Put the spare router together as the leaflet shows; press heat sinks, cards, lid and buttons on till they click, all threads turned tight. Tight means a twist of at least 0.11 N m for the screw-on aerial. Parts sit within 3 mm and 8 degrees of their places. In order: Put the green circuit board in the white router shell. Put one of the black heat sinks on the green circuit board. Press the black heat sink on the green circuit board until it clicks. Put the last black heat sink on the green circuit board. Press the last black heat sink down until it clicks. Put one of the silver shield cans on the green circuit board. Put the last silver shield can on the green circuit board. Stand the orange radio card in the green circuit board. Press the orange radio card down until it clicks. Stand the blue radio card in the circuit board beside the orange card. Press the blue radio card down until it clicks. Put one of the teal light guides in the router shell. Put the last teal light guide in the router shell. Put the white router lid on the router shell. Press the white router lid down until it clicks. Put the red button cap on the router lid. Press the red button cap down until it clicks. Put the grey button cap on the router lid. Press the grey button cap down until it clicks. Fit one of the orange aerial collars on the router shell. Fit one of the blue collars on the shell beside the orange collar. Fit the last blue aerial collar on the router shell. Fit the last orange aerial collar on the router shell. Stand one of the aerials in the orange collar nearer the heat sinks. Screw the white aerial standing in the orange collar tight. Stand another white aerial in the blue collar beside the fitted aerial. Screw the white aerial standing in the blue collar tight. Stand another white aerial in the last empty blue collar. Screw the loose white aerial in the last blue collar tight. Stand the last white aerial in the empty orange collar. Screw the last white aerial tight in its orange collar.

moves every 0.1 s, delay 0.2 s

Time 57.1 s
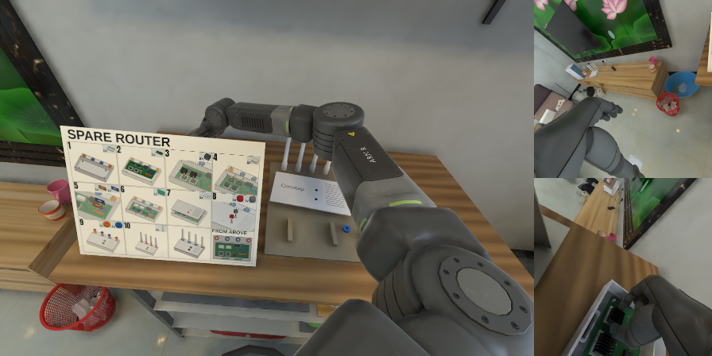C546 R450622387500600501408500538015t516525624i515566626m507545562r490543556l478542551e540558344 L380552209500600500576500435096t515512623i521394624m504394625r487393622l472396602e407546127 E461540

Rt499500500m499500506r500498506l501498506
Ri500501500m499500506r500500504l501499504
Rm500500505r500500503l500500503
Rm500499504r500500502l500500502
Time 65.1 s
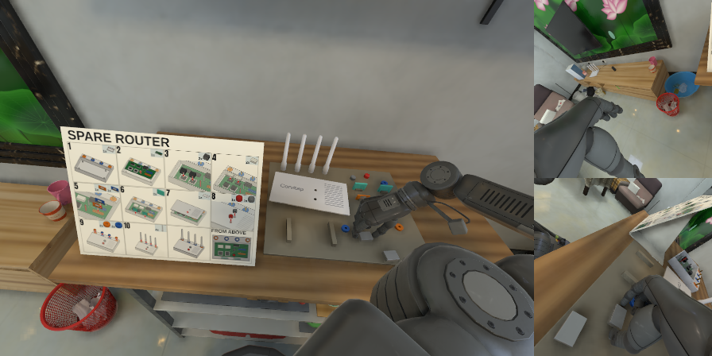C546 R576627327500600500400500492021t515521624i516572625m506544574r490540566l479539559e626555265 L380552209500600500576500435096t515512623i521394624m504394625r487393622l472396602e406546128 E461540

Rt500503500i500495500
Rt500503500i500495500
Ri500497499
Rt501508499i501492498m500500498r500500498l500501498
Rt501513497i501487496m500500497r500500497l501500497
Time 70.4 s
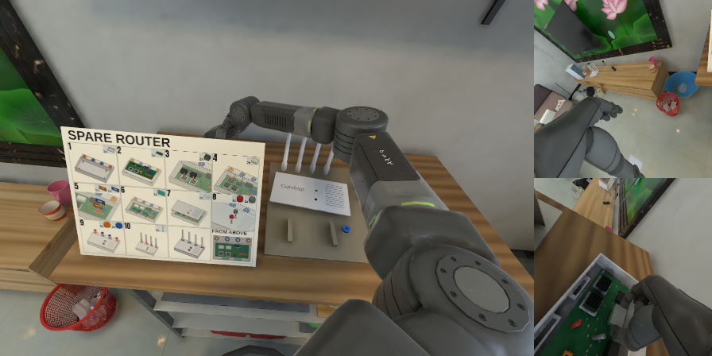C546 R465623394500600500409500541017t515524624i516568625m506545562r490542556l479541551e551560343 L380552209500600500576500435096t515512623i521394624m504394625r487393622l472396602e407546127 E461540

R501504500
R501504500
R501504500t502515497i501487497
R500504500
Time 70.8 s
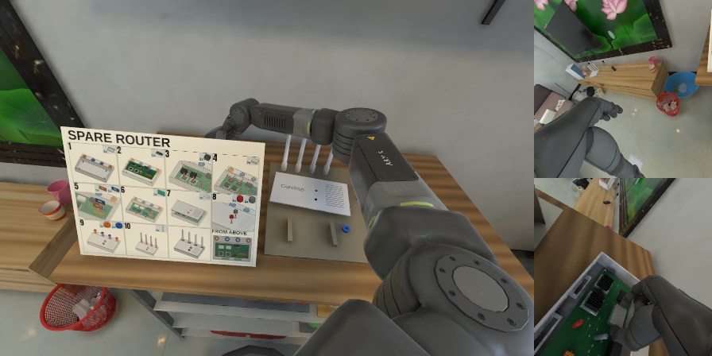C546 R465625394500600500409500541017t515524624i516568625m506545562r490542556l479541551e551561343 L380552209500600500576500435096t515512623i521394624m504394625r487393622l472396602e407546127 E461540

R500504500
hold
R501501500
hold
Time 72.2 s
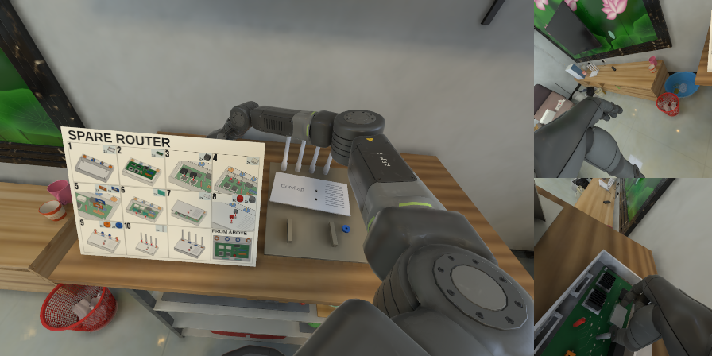C546 R465626394500600500409500542021t516522624i515571625m506545562r490542556l479541551e551562343 L380552209500600500576500435096t515512623i521394624m504394625r487393622l472396602e407546128 E461540

Rt499496500
R501497500i500503500
R501492500
R503479499t498497500
R507464497500499501500i500499500
R520462491500498501500t499500500e526481498
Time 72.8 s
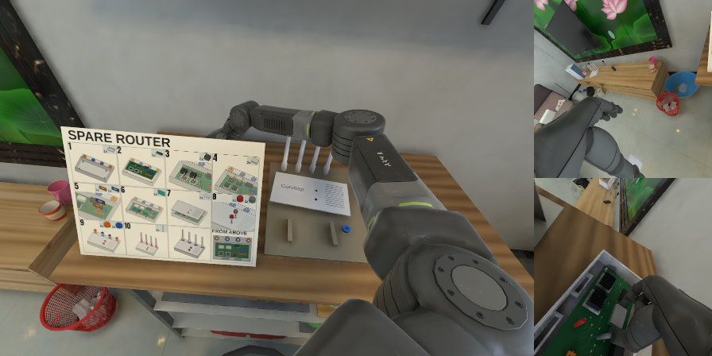C546 R465625394500600500409500541025t516519624i515574625m506545562r490542556l479541551e552561343 L380552209500600500576500435096t515512623i521394624m504394625r487393622l472396602e407546127 E461540

R538475481500495500500t500502500m500499505r500499504l500498502
R554490474500494500500m500498507l500498505
R560499472500493500500m500499508r500497505l500499504
R560501472500493500500m500500506r500499505l500500503
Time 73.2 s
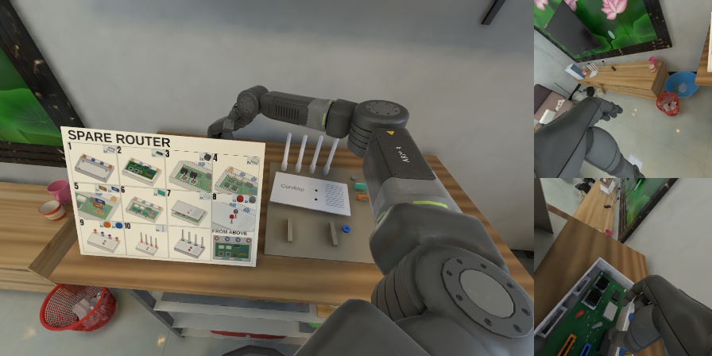C546 R478613388500600500407500537024t515520624i515573625m506544567r490541559l478540553e568555341 L380552209500600500576500435096t515512623i521394624m504394625r487393622l472396602e407546128 E461540

R560502471499492500500m500500504r500500504
R558502470499492500500m500500503r500501503l500500502
R557502468499492499500r500500502
R555501465499493499500l500500502
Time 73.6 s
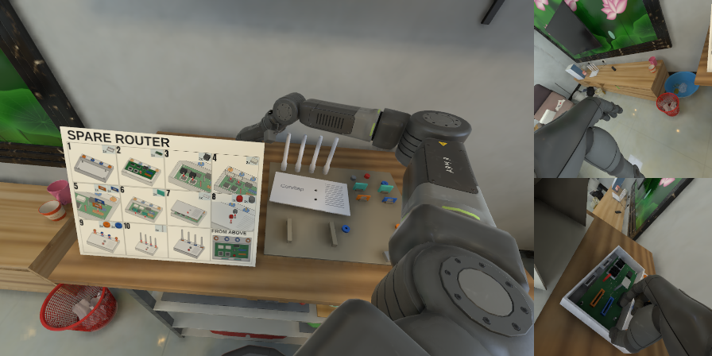C546 R498614378499600501404499529023t515520624i515573625m506543573r490540564l478540556e590556330 L380552209500600500576500435096t515512623i521394624m504394625r487393622l472396602e407546127 E461540

R555502462499493500500r500500501
R553502461499493500500l501500502
R552502461500493500500e539496452
R552501460500494499500e535498448
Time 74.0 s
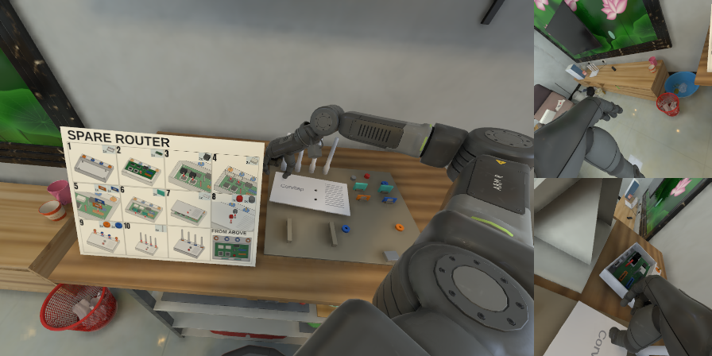C546 R522614363499600500402499518023t515520624i515573625m506543574r490540566l478539559e607554315 L380552209500600500576500435096t515512623i521394624m504394625r487393622l472396602e406546128 E461540

R552502460499494500500
R552502461499493500500
R553502461499493499500
R552502462499493499500
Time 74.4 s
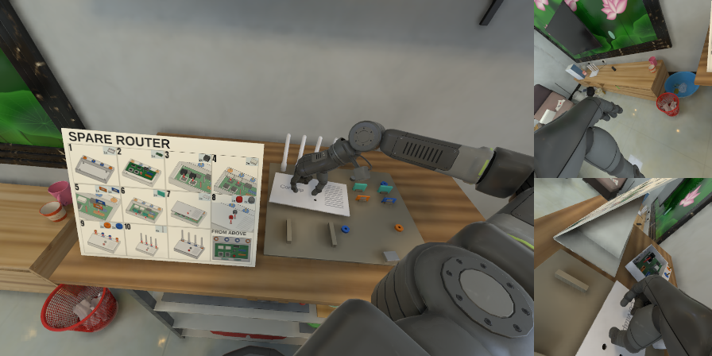C545 R543616348499600501401499510023t515520624i515573625m506543574r490541566l479540559e620554294 L380552209500600500576500435096t515512623i521394624m504394625r487393622l472396602e407546128 E461540

R551502462499493499500e513501441
R552502461499493500500e508502442
R552501461499494499500e504502442
R552501462499494499500
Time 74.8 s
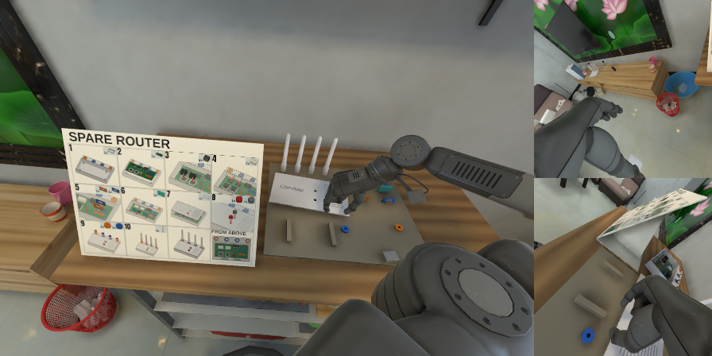C546 R561616334500600501400500502023t515520624i515573625m506543574r490541566l479540559e625553271 L380552209500600500576500435096t515512623i521394624m504394625r487393622l472396602e406546128 E461540

R552502462499493499500
R546501467499494500500
R537500474499495500500
R523500484
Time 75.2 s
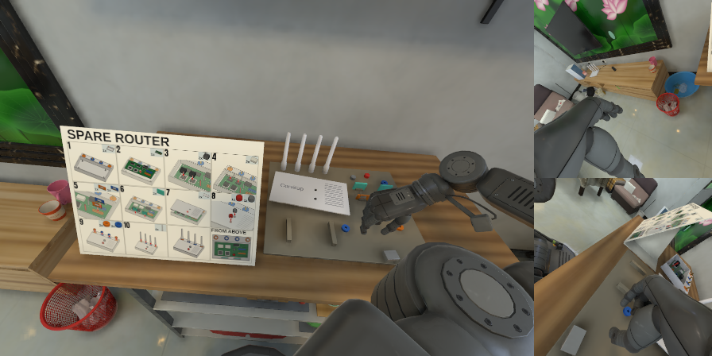C546 R581616319500600501400500493023t515520624i515573625m506543574r490541566l479540559e625552251 L380551209500600500576500435096t515512623i521394624m504394625r487393622l472396602e406546128 E461540

hold
R503500499
R500500501500500499500
hold
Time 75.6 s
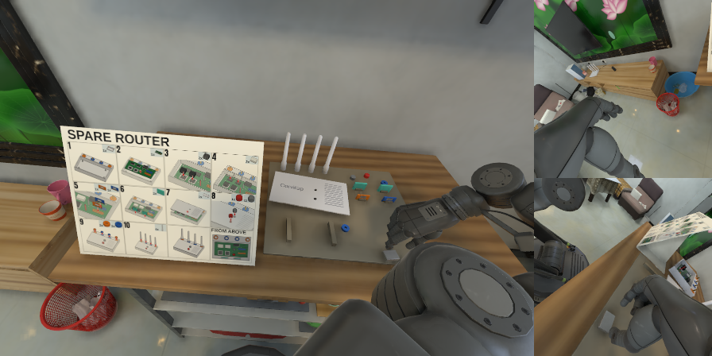C546 R589616313499600500400499490023t515520624i515573625m506543574r490541566l479540559e624552247 L380551209500600500576500435096t515512623i521394624m504394625r487393622l472396602e406546129 E461540

hold
R500499501
hold
R499499502
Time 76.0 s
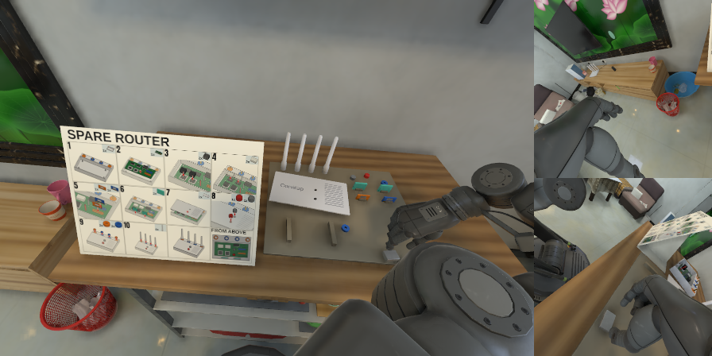C546 R589616313500600500400500490023t515520624i515573625m506543574r490541566l479540559e624552246 L380551209500600500576500435096t515512623i521394624m504394625r487393622l472396602e406546128 E461540

hold
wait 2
R499510501t500497500i500503500
R499519501
R499524501499499500500
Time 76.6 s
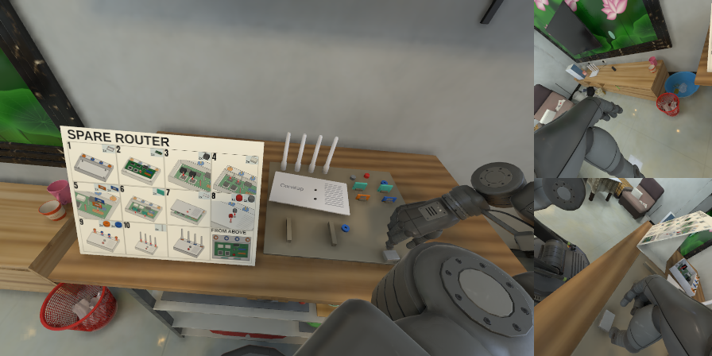C546 R589616313500600500400500490023t515520624i515573625m506543574r490541566l479540559e624552247 L380551209500600500576500435096t515512623i521394624m504394625r487393622l472396602e406546128 E461540

R500521501
R500516501
R500510501e501498502
hold
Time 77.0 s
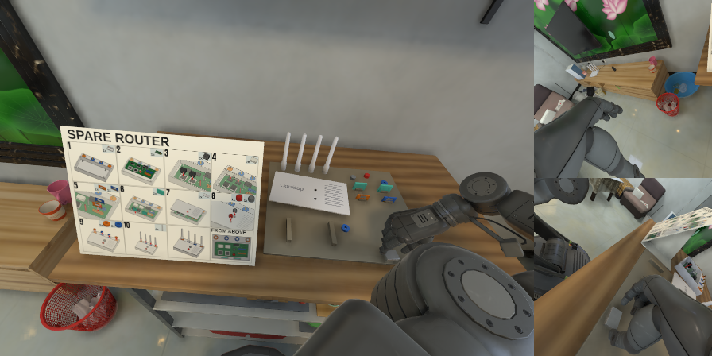C546 R589626313500600499401500489027t515517624i515576625m506543574r490541566l479540559e625555249 L380551209500600500576500435096t515512623i521394624m504394625r487393622l472396602e406546128 E461540

R499501500
hold
hold
hold
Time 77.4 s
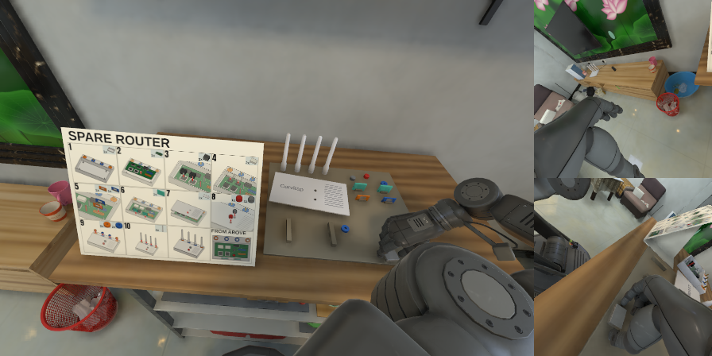C545 R589628314500600499401500489027t515517624i515576625m506543574r490541566l479540559e625554250 L380552209500600500576500435096t515512623i521394624m504394625r487393622l472396602e406546128 E461540

hold
Rt500503500i500498500
Rt500505500i500495500
Rt500505500
Rt500504500i500495500
Rt500504500i500495500
hold
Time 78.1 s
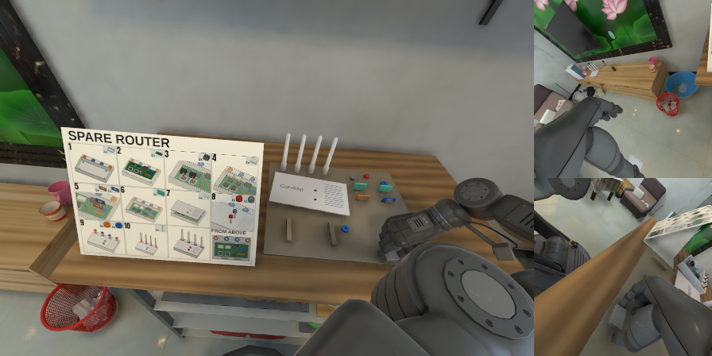C545 R589628314500600500401500489020t515523624i515571625m506543574r490541566l479540559e625554250 L380552209500600500576500435096t515512623i521394624m504394625r487393622l472396602e406546128 E461540

Rt500501500i500498500
Rt500506499i501493499m500500499r500500499l500500499
Rt501512497i502488497m500500497r500500497l500500497
Rt501514496i502487496
Rt501515496i501485496m500500497r500500497l501500497
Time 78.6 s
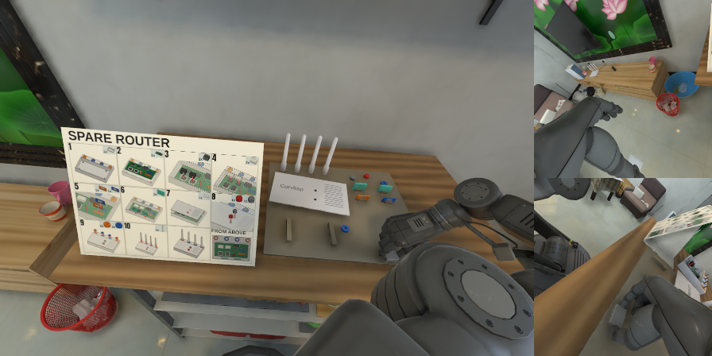C545 R589627314500600500401500489018t515524624i515569626m506543573r490541565l479540559e625554250 L380552209500600500576500435096t515512623i521394624m504394625r487393622l472396602e406546128 E461540

Rm500500497r500500497l501501498
Rt501514497m500500497l501501498
Rm500500497r500500497l500500498
hold
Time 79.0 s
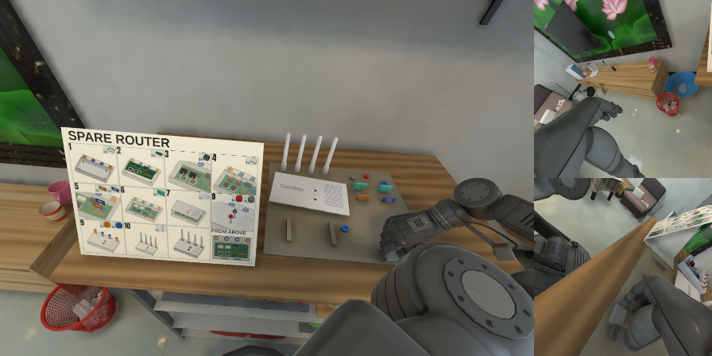C545 R589628314500600499401500489016t515525624i515568625m507543569r490540561l479540555e625554250 L380552209500600500576500435096t515512623i521394624m504394625r487393622l472396602e406546128 E461540

Rm500500497r500500497l500500498
hold
Rm500500497l500501498
R499500500m500501498r499501498
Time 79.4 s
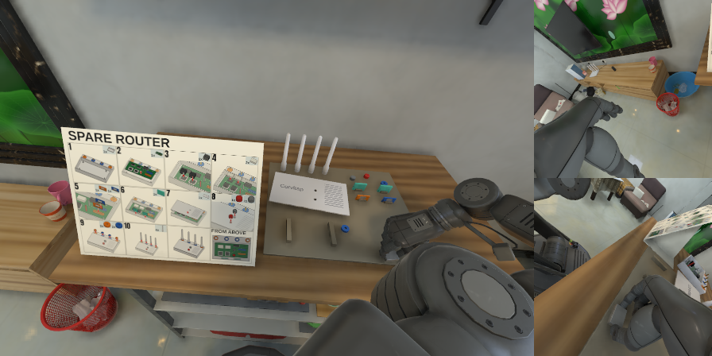C545 R589628314500600499401500489016t515524624i515568625m507543565r491540558l479540553e625554250 L380552209500600500576500435096t515512623i521394624m504394625r487393622l472396602e406546128 E461540

hold
hold
Rm500501499r500502499l500501499
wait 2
R499495501
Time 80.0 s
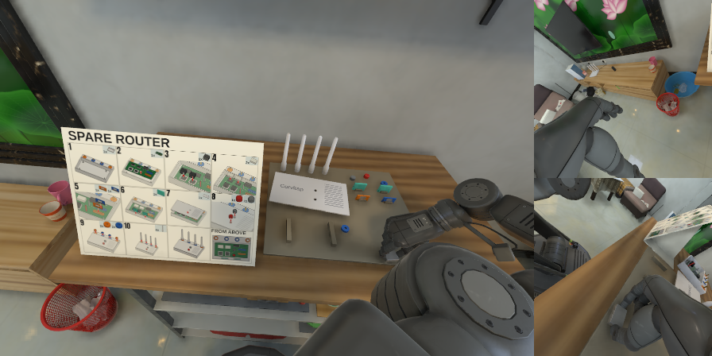C545 R589628314500600500401500489017t515524624i515568625m507545563r490542556l478542551e625554250 L380552209500600500576500435096t515512623i521394624m504394625r487393622l472396602e406546128 E461540

R498488502
R494472505
R486462510500502500500
R469469521500504500500
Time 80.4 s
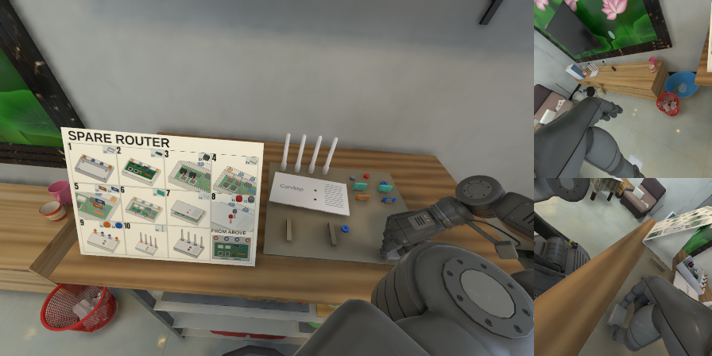C545 R588623314500600500401500489017t515524624i515568625m507545563r490543556l478542551e625553250 L380552209500600500576500435096t515512623i521394624m504394625r487393622l472396602e406546128 E461540

R453484532500505500500
R444495540500506500500
R442498542500506500500
R441499542500507500500
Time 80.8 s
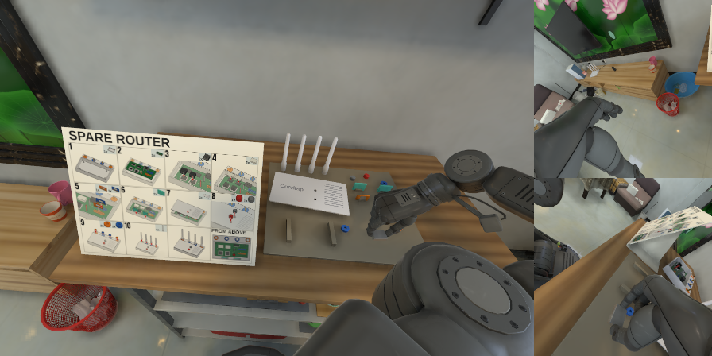C545 R570615327500600499400500497017t515524624i515568625m507545563r490543556l478542551e626550262 L380552209500600500576500435096t515512623i521394624m504394625r487393622l472396602e406546128 E461540

R441500541501507500500e491504561
R442500541501507501500e485506562
R442499542501506501500e480506563
R441499542501507500500e475506562
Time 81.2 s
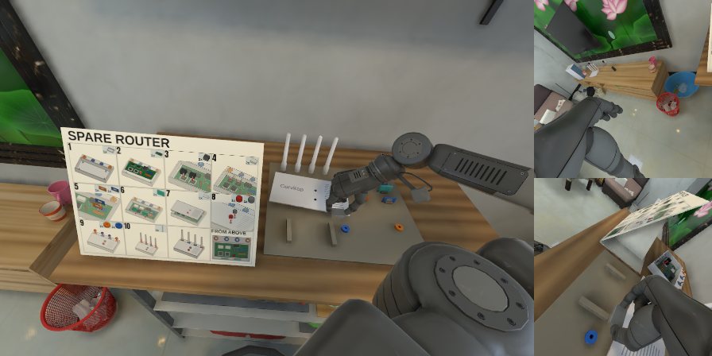C546 R547614342500600499400500505017t515524624i515568625m507545563r490543556l478542551e623551286 L380552209500600500576500435096t515512623i521394624m504394625r487393622l472396602e406546128 E461540

R441499542501507500500
R442500541501507500500
R441499541501507501500
R441499540501507501500
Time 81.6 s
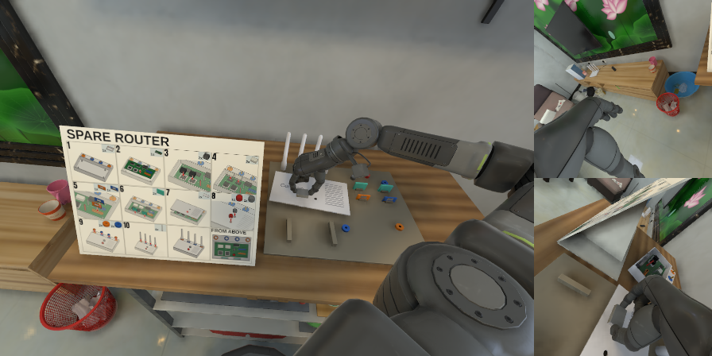C546 R525614357500600499401500514017t515524624i515568625m507545563r490543556l478542551e612553309 L380551209500600500576500435096t515512623i521394624m504394625r487393622l472396602e406546128 E461540

R441499540501507500500t500515497
R441500540501506500500e449505544
R440500540501506500500
R440499540501507500500
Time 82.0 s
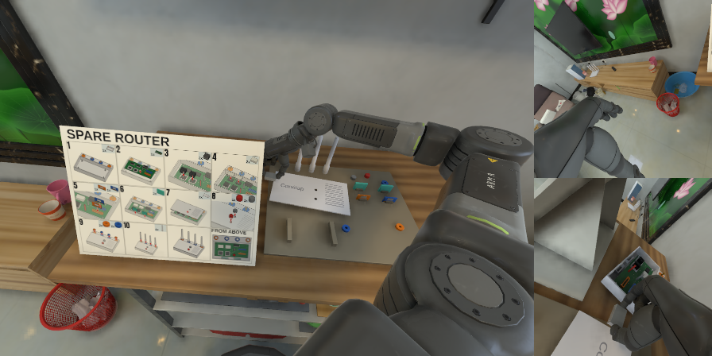C546 R502614372500600499402500522017t514524624i515568625m507545563r490543556l478542551e594556327 L380551209500600500576500435096t515512623i521394624m504394625r487393622l472396602e406546128 E461540

R440500539501507500500
R440500538501507500500
R439500536501507500500e433502521
R438499534501508500500e429500516
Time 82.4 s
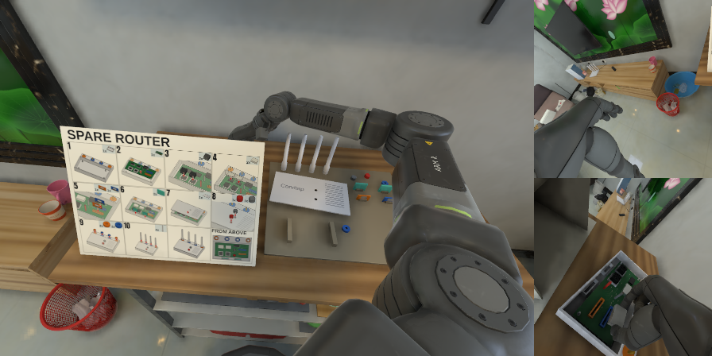C546 R481614385500600499405500530017t514524624i515568625m507545563r490543556l478542551e570558340 L380552209500600500576500435096t515512623i521394624m504394625r487393622l472396602e407546128 E461540

R440501532501507500500e427501510
R453512525501506500500
R469523518502504499500
R486523510
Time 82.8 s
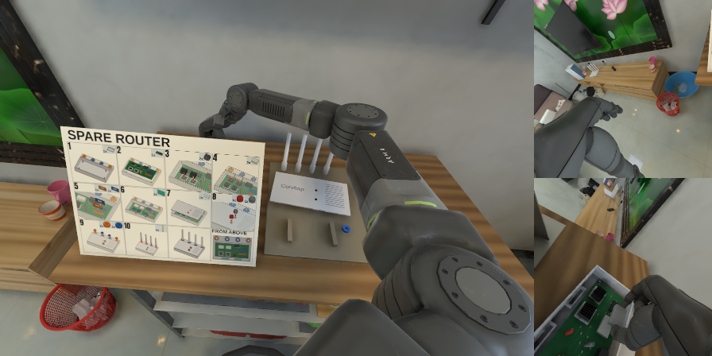C546 R457617397500600498408500539017t514525624i515568625m507545563r490543556l478542551e544559344 L380552209500600500576500435096t515512623i521394624m504394625r487393622l472396602e407546127 E461540

R497516505
hold
hold
R501499500
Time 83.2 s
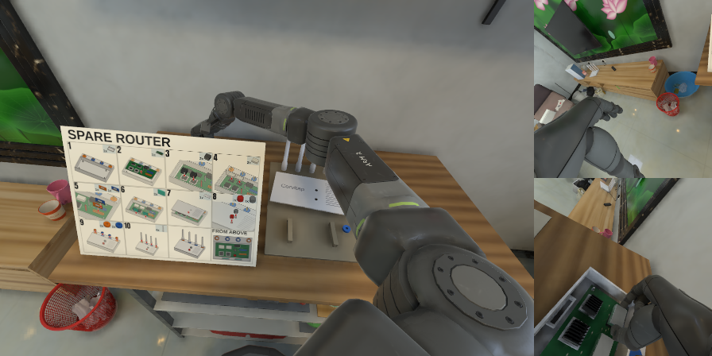C546 R454622398501600500408501540017t514525624i515568625m507545563r490543556l478542551e537563343 L380552209500600500576500435096t515512623i521394624m504394625r487393622l472396602e407546127 E461540

hold
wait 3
R502499499
R503499499
hold
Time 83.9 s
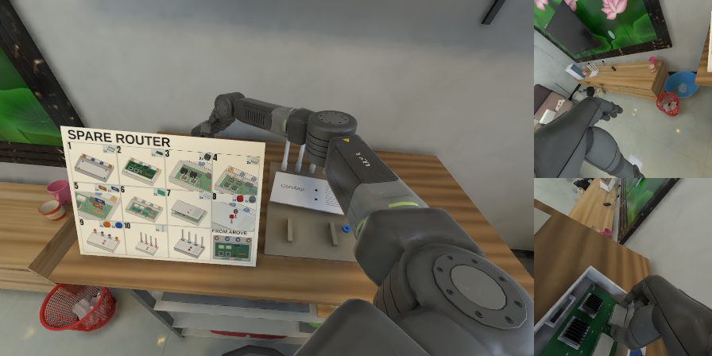C546 R454622398501600500408500540017t514525624i515568625m507545563r490543556l478542551e537563343 L380552209500600500576500435096t515512623i521394624m504394625r487393622l472396602e407546127 E461540

hold
hold
R500501500500501501500
R500502500499502501500
R500503499
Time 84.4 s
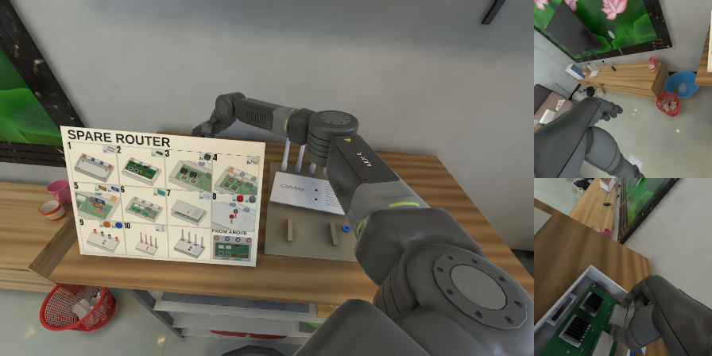C546 R455622398500600500408500540017t514525624i515568625m507545563r490543556l478542551e538563343 L380552209500600500576500435096t515512623i521394624m504394625r487393622l472396602e407546127 E461540

R500502499
R500502500
R501502500
hold
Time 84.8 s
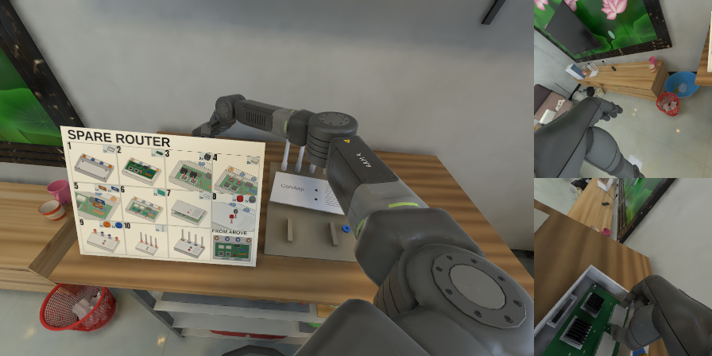C546 R454624398500600499409500541017t514525624i515568625m507545563r490543556l478542551e537564343 L380552209500600500576500435096t515512623i521394624m504394625r487393622l472396602e407546127 E461540

hold
hold
Rt501511498i502489498
R500499500t501504499i501496499
Rt500499500i500501500
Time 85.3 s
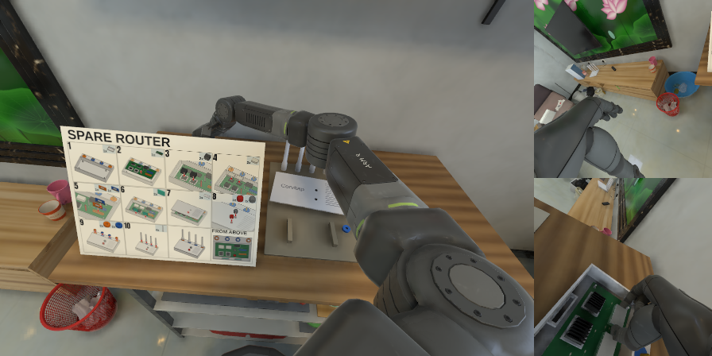C546 R454625398500600499409500541017t514524624i515568625m507545563r490543556l478542551e538564343 L380552209500600500576500435096t515512623i521394624m504394625r487393622l472396602e407546127 E461540

Rt500499500
R500499500t500498500i500502500
Rt500497500i500502500
Rt500496500i500503500
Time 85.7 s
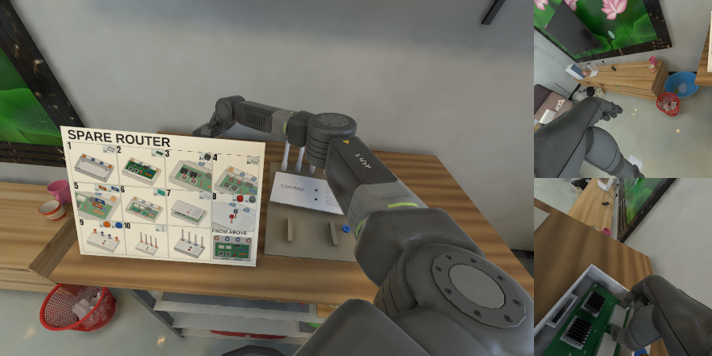C546 R454625398500600499409500541019t514523624i515570625m507545563r490543556l478542551e537564343 L380552209500600500576500435096t515512623i521394624m504394625r487393622l472396602e407546127 E461540

R501499500i500502500
Rt500497500
R501499500t500497500
R501498500t500496500
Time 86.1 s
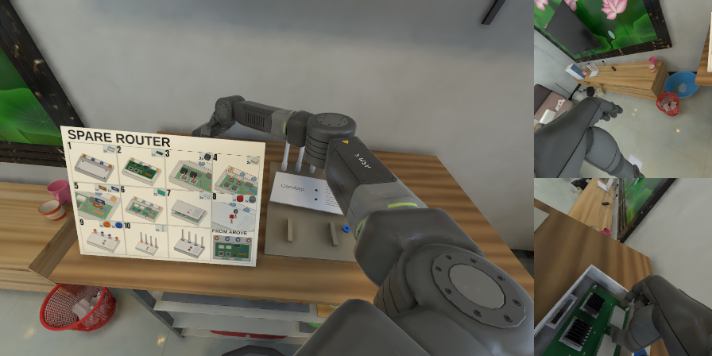C546 R454624398500600499409500541023t514521624i515573625m507545563r490543556l478542551e537564343 L380552209500600500576500435096t515512623i521394624m504394625r487393622l472396602e407546127 E461540

R501497500
R501494500
R501489500
R501485500
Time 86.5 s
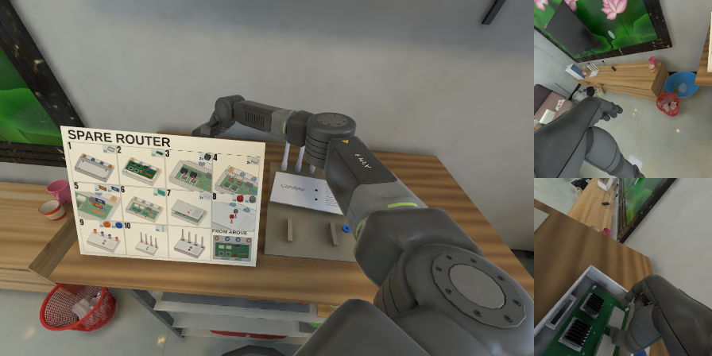C546 R454624398500600499409500541025t514519624i515573625m507545563r490543556l478542551e537564343 L380552209500600500576500435096t515512623i521394624m504394625r487393622l472396602e407546127 E461540

R500485500t500502500m500499505r500498504l500498504
R500488500m500498507r500499504l500499503
Rt501502500m500498507r500498507l501498506
R501496499m500500506l500499503
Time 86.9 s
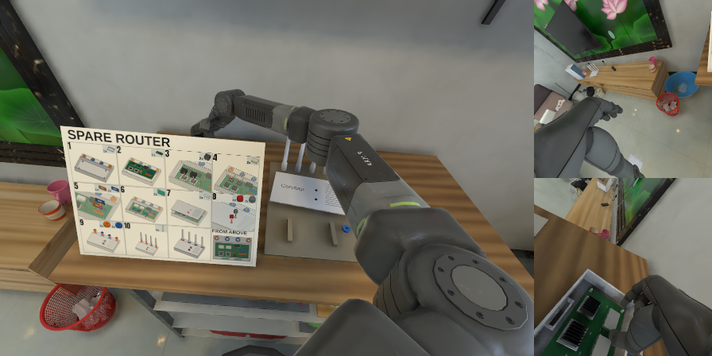C546 R454619399500600499409500541025t514519624i515573625m507544565r490541558l478541553e537562343 L380552209500600500576500435096t515512623i521394624m504394625r487393622l472396602e407546127 E461540

Rm500500505r500500504l500500503
Rr500500502l500500502
Rr500500502
R501498500t500497500i500504500r500500502
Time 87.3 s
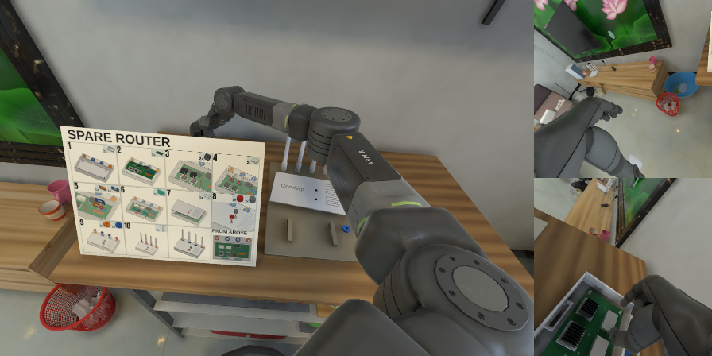C546 R454618398500600499409500541023t515520624i515573625m507543574r490540564l478540558e538561343 L380552209500600500576500435096t515512623i521394624m504394625r487393622l472396602e407546127 E461540

R501495500l501500501
R508490497r500500501
R520484491500498500500
R536485484500497501500l500499501e547489500
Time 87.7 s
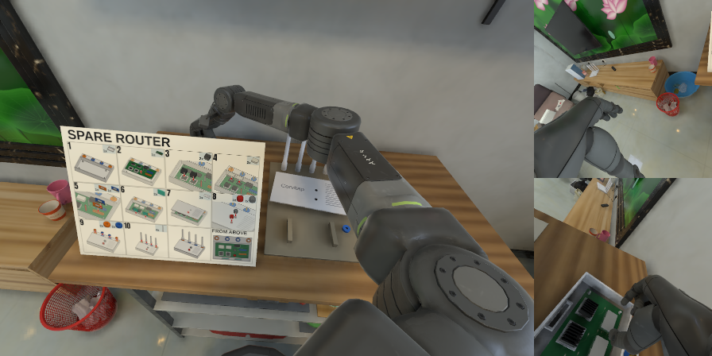C546 R456616398500600499409500541028t515517624i515577625m507543574r490540566l479540559e539561343 L380552209500600500576500435096t515512623i521394624m504394625r487393622l472396602e407546127 E461540

R549491477499496501500
R557498473498495501500
R560502472498495500500
R558502473498495500500
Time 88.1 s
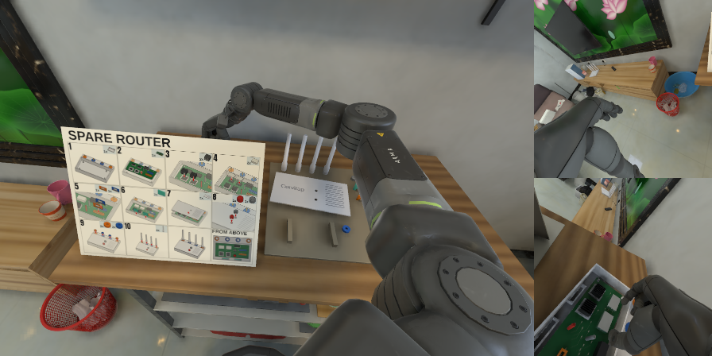C546 R474613389499600499407499536028t515517624i515577625m507543574r490540566l479539560e560558342 L380552209500600500576500435096t515512623i521394624m504394625r487393622l472396602e407546127 E461540

R558502472498495500500
R558501472497495500500
R559501472498495500500
R559501472498495501500
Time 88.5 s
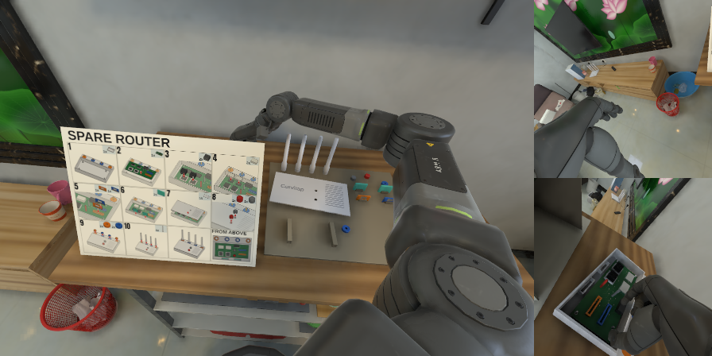C546 R494614380499600497405500531028t515517624i515577625m507543574r490540566l479539560e583558334 L380552209500600500576500435096t515512623i521394624m504394625r487393622l472396602e407546127 E461540

R559502473498495501500 L500499500
R560502477497494500500
R561502484497494500500
R563502489498494500500
